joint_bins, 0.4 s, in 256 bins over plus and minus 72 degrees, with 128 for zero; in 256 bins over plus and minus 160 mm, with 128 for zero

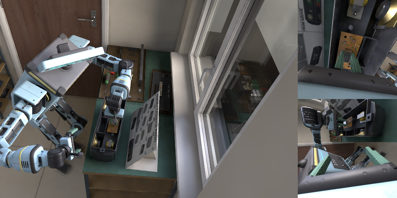R joints 109 89 -67 110 149 -80 -3, 394 -327 232, -5 85 -52, 37 -47 -80, 108. L joints 122 5 -86 87 -90 94 8, 480 -53 104, 0 -1 -100, -97 -26 0, 19. Torso joints 333. Base. Camera 877 -946 1461, -15 65 -75, 92 36 13

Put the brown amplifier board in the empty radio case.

128 128 128 128 128 128 128 251 127 128 128 127 127 127 127 25 128 128 128 128
